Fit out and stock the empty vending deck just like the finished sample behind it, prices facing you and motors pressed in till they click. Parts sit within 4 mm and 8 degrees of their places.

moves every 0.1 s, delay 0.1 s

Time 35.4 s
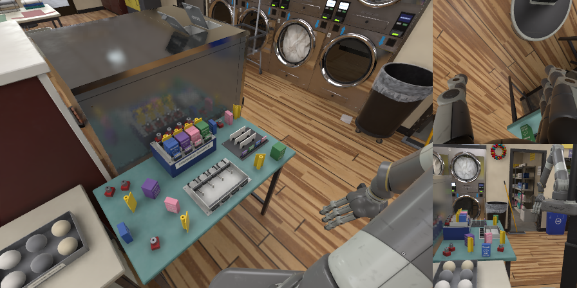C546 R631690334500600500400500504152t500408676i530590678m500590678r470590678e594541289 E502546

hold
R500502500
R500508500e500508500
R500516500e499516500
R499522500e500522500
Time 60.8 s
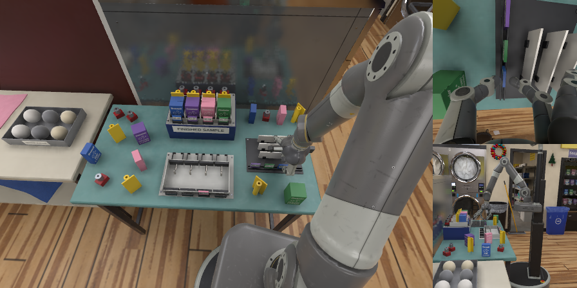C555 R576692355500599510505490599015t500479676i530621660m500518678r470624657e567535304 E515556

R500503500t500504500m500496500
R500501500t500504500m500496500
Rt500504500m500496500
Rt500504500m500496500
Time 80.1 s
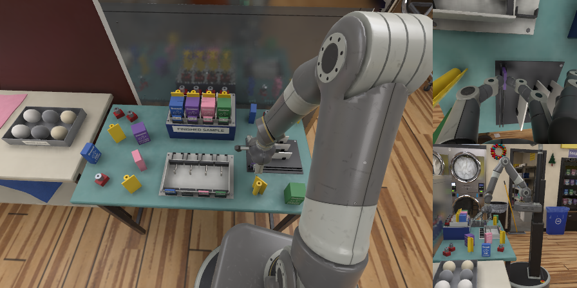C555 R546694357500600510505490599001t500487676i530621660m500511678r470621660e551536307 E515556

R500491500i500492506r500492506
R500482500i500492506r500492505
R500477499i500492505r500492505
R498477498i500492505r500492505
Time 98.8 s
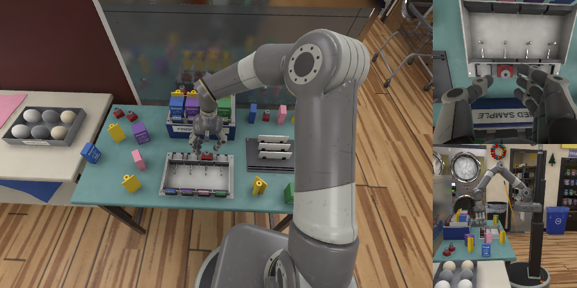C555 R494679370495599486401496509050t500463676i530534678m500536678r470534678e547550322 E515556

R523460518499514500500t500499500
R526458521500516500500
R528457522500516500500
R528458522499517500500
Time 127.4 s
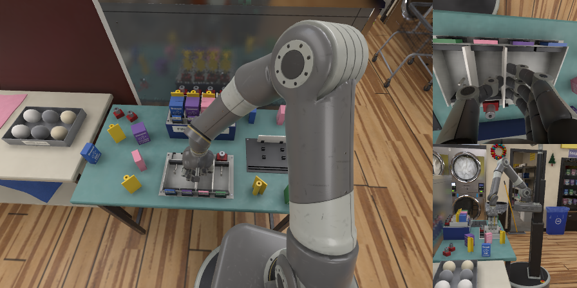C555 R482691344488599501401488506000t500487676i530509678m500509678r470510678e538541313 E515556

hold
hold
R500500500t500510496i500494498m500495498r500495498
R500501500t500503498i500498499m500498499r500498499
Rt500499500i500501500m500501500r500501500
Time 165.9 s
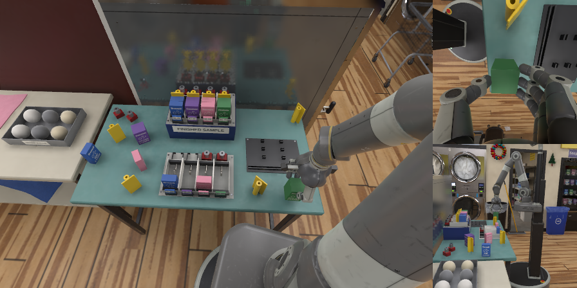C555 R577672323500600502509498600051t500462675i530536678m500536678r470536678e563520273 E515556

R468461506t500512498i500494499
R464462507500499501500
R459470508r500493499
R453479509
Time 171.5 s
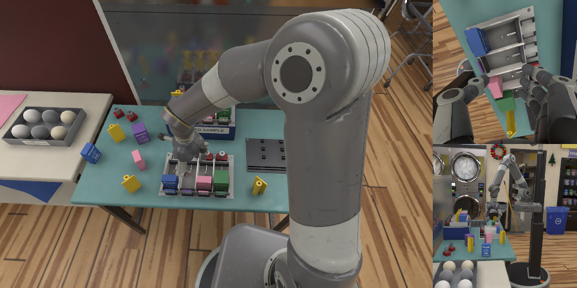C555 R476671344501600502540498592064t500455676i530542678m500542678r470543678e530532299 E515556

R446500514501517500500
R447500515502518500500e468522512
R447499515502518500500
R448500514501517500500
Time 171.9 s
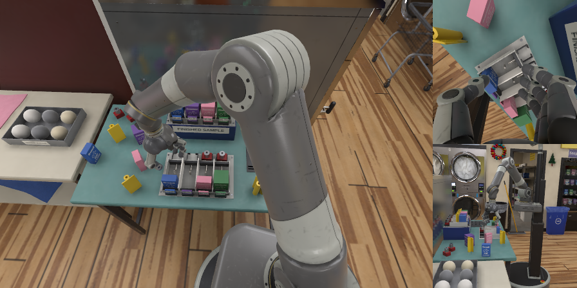C555 R452671351503600502563496577064t500455676i530542678m500542678r470543678e515542305 E515556

R448500514501517500500
R453501513501516500500
R459502511501513501500
R468504509501510501500
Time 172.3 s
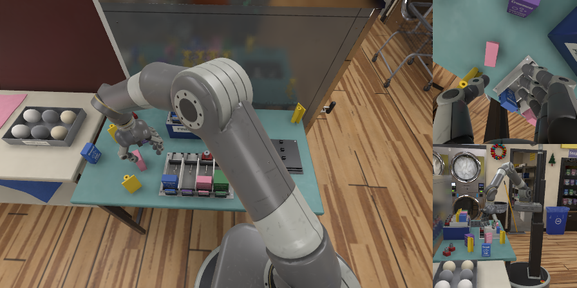C555 R432671356505600502580495560064t500455676i530542678m500542678r470543678e499555308 E515556

R476506507501508500500
R486510503
R496512501501501501500
R501508500
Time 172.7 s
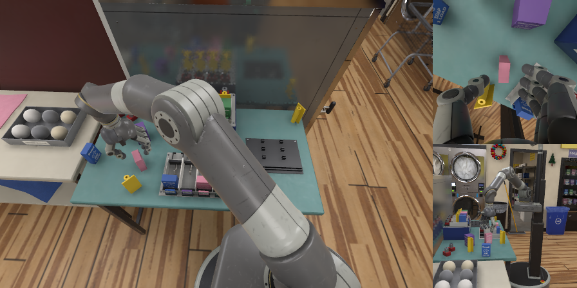C555 R419674360506600502588494548064t500455676i530542678m500542678r470543678e491565309 E515556

R501503500
hold
hold
hold
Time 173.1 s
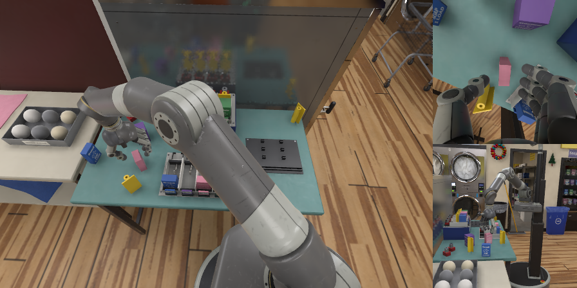C555 R418676360505600502588495548064t500455676i530542678m500542678r470543678e490565310 E515556

hold
hold
R501501500t500509500i500492500m500492500r500492500
R501502500500501500500t500512500i500488500m500488500r500488500
R501504500t500512500i500488500m500488500r500488500
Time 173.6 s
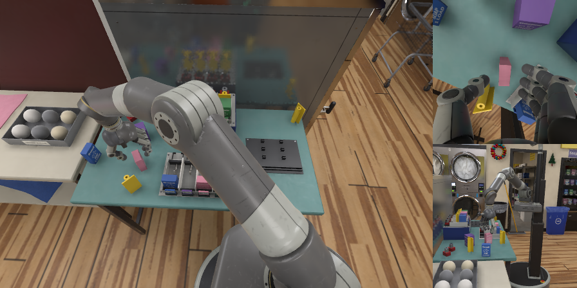C555 R418676360504600503588495548063t500455676i530542678m500542678r470543678e491565310 E515556

R501506500t500512500i500488500m500488500r500488500
R501509500t500513500i500488500m500488500r500488500
R501511500t500502500i500499500m500499500r500499500
R501511500t500507498i500497499m500496499r500496499
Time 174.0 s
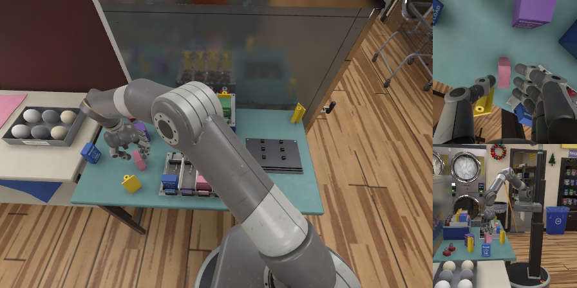C555 R419679360505600502588495547033t500470676i530527678m500527678r470527678e490566310 E515556

R500510500t500502500i500499500m500499500r500499500
R500507500t500508498i500495499m500495499r500495499
R500504500t500511497i500494499m500493499r500493499
Rt500515495i500492498m500492498r500492498
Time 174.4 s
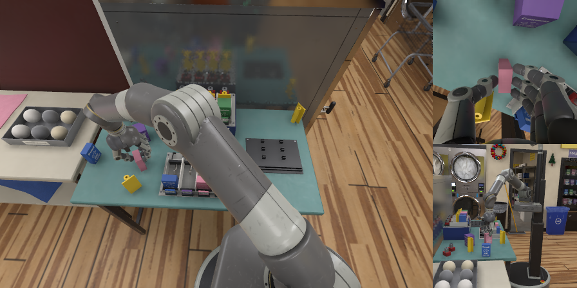C555 R419683360505600502588495547026t500474675i530524678m500524678r470524678e489568311 E515556

hold
Rt500514495m500492498r500493498
Ri500493498
R501499500
R500492500
R501484500
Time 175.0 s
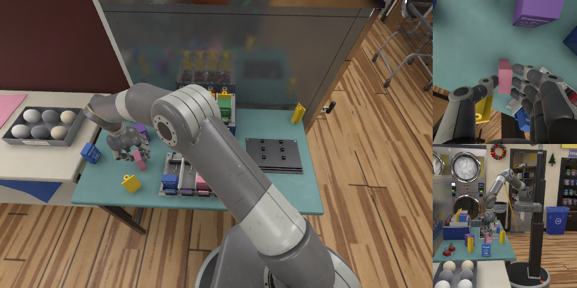C555 R419683360505600502588495547022t500477675i530523677m500523678r470523678e489568311 E515556

R507480498500498500500
R515480497499494501500
R525481496499490502500e527474502
R534482495499486502500
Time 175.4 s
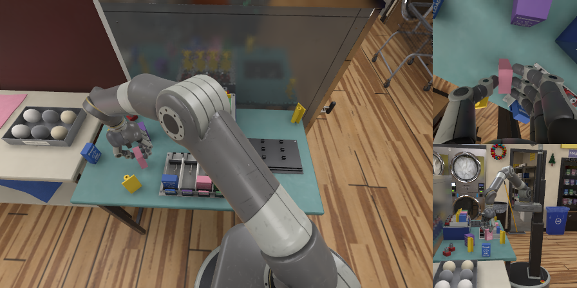C555 R423675359503600502585496552022t500477675i530523677m500523678r470523678e493562310 E515556

R541483493498484502500
R544483492497482503500
R545485492496482502500
R545486492496482502500
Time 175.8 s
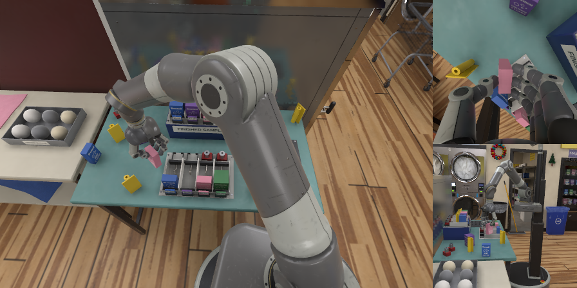C555 R441668356499600500569501572022t500477675i530522677m500522678r470523678e510548309 E515556

R544486492496482502500
R545486493496482501500
R545487493496482501500
R544488492496482501500
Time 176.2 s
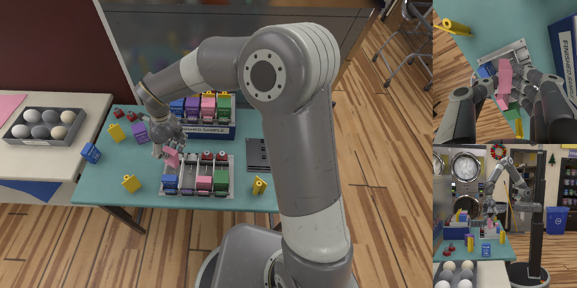C555 R458662353497600496549505587022t500477675i530522677m500522678r470523678e526538306 E515556

R544489493496482501500
R543490493495482500500e529491493
R541493494496483500500
R536497495496485500500
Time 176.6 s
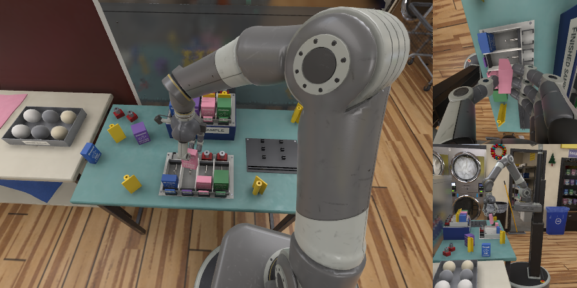C555 R480657349497599489520511597022t500477675i530522677m500522678r470523678e539532301 E515556

R527502495497489500500
R519507496498493500500
R510515499498496499500
R503522500
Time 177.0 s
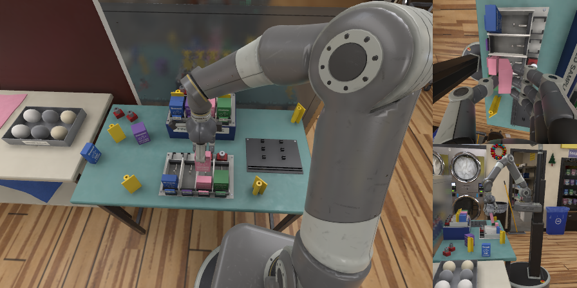C555 R491659347499599486505514599022t500477675i530522677m500522678r470523678e545530299 E515556

R499521501
R500515500
R501508499
R500503499
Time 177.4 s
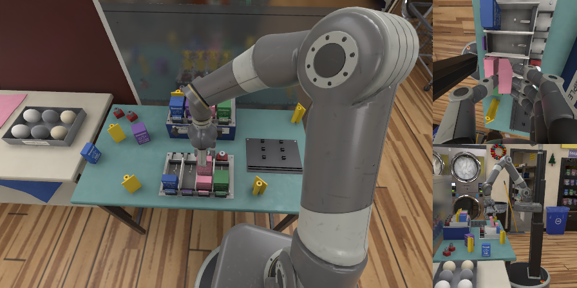C555 R491667347500599484505516599022t500477675i530522677m500522678r470523678e545534305 E515556

R499501500
hold
hold
R500501500
R500504499499500500500
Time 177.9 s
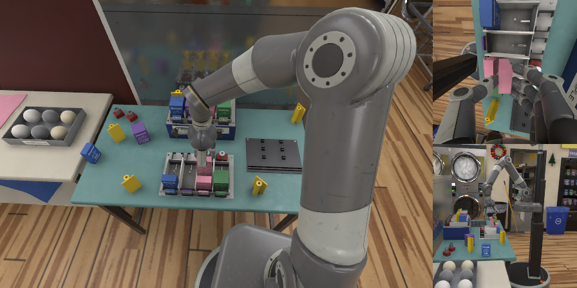C555 R491668347500599485505515599022t500477675i530522677m500522678r470523678e544535305 E515556

R500508498
R500512498
R500516498
R501518499
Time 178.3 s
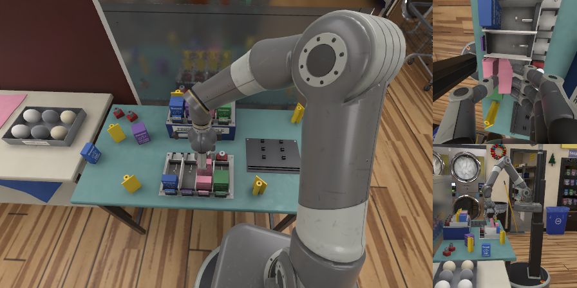C555 R491672346500599484505516599022t500477675i530522677m500522678r470523678e544536308 E515556

R501518499
R500517499
R500514499
R500509500
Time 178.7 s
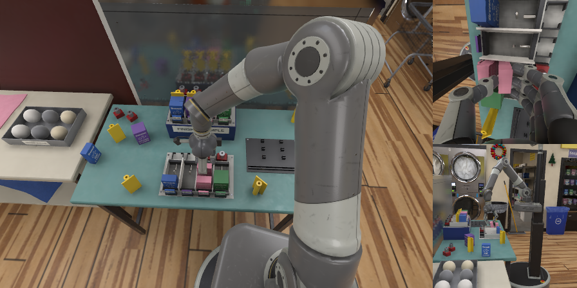C555 R491680346500599483505517599022t500477675i530522677m500522678r470523678e542540312 E515556

R501505500
R501502500
R500501500
Rm500491497
hold
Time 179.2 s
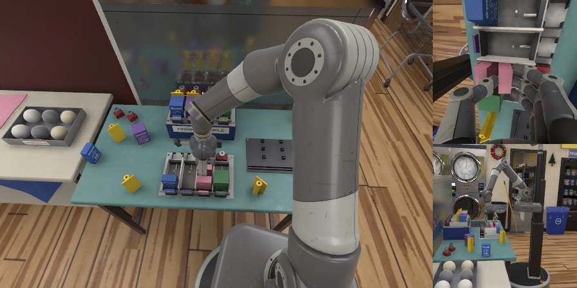C555 R491682346500599484505516599024t500476675i530523678m500523678r470523678e542541313 E515556

hold
R500501500t500507498i500497499m500496499r500496499
Rt500501500i500500501m500500501r500500501
Rt500498500i500502500m500502500r500502500
Rt500497500i500503500m500503500r500503500
Rt500496499i500504499m500504499r500504499
R500499500t500497500
R500496500i500501500m500502500r500502500
R500495500
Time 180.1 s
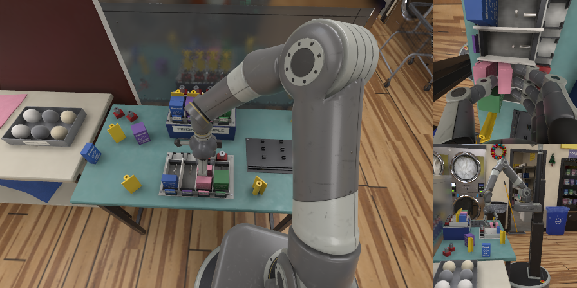C555 R491682346500599484505516599031t500472675i530527677m500527678r470527678e542541313 E515556

R500493499
R500492498
R501490497
R501489497t500499500i500501500
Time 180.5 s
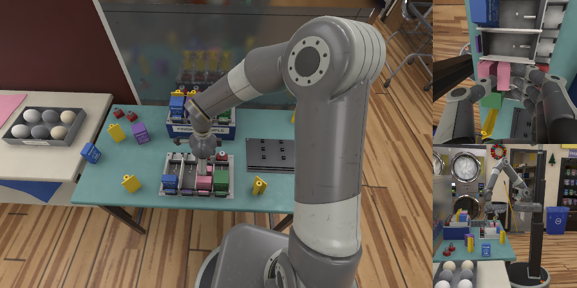C555 R491679346500599484505516599032t500472675i530527677m500528678r470528678e542540312 E515556

R500490497t500498500
R499492498
R499495499
R500497499
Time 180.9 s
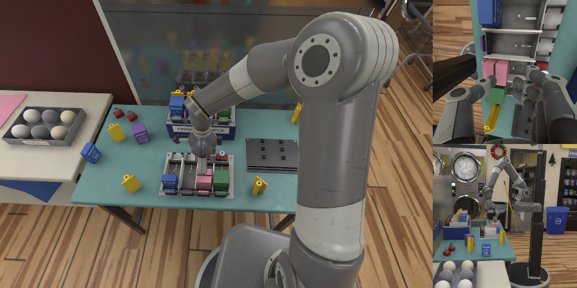C555 R491675345500599484505516599034t500470675i530527678m500528678r470528678e543537309 E515556

Rm500501500
R500500500
hold
hold
R501493500t500495500i500505500m500505500r500505500
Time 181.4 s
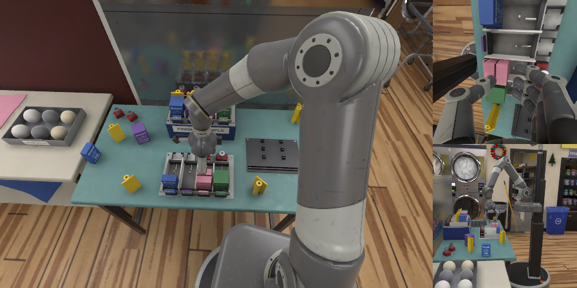C555 R491675345500599484505516599035t500470675i530527678m500528678r470528678e543537308 E515556

R503486502500499500500t500490500i500510500m500509500r500510500
R511487507500494500500
R519492514500490500500e513499501
R528495521501486500500e517502504
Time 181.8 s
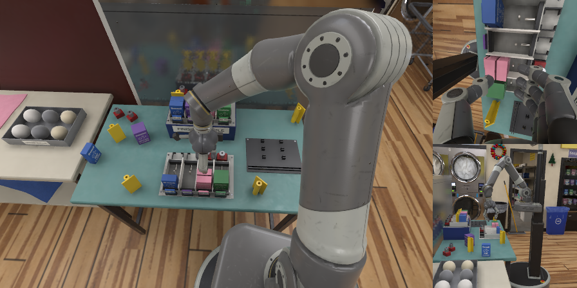C555 R493670346500599484501516599049t500463676i530535678m500535678r470535678e545535306 E515556

R535496525501482500500e518503504
R540497528501479500500
R542498531501477500500
R544499532501477500500
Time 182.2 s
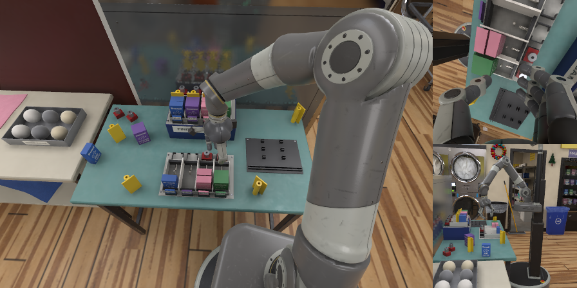C555 R508669357504599486475514596053t500460675i530537678m500537678r470537678e552536308 E515556

R544499531501477500500
R544499531501477500500
R544499531501477500500
R544499531501477500500
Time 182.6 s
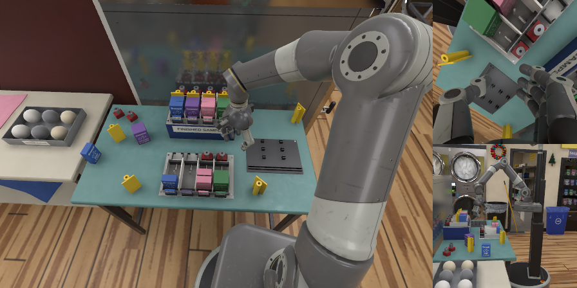C555 R527668371507599489443513581054t500460675i530537678m500537678r470537678e561539310 E515556

R544498532501476500500
R544498532501476501500
R544499531501477501500
R544499531501477500500
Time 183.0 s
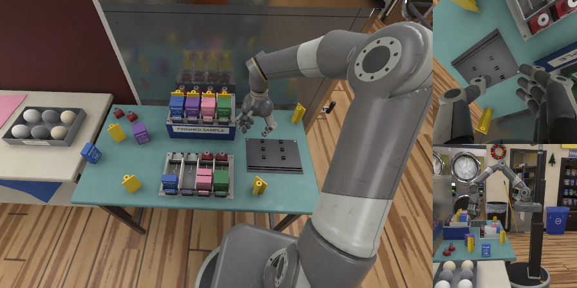C555 R544667383509599493420512559054t500460675i530537678m500537678r470537678e570544313 E515556

R544499532501477500500
R544498532501477501500e523518507
R544499531501476501500e523520507
R544499531501476501500e520521508
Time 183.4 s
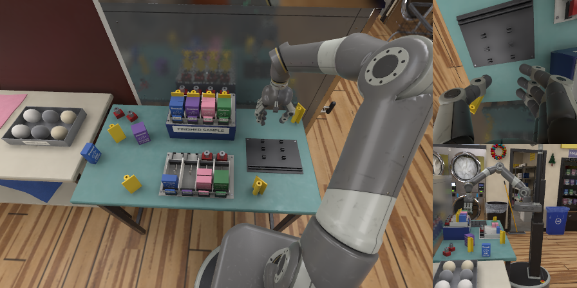C555 R566667399509600497403510523054t500460675i530537678m500537678r470537678e580551316 E515556

R544498532501477501500e518523510
R544498532501477500500e516525511
R543499531501477500500
R539501528501480500500
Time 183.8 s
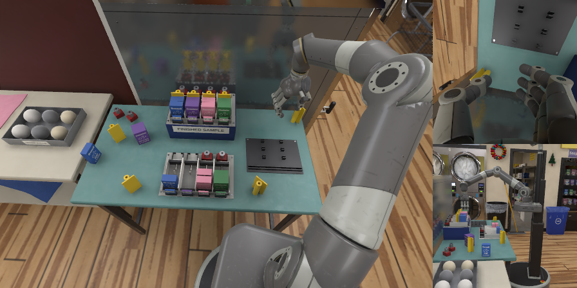C555 R586666413508600500401508487054t500460675i530537678m500537678r470537678e588562321 E515556

R534502524500482500500
R526504519500486500500
R519506514501490500500
R511509508501494500500
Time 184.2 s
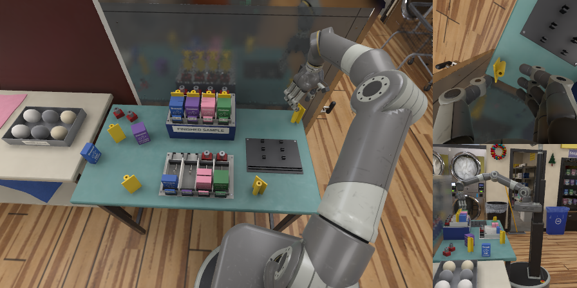C556 R601667424506600502408506461054t500460675i530537678m500537678r470537678e591574327 E515556

R504511503
R500508501
R499504500
hold
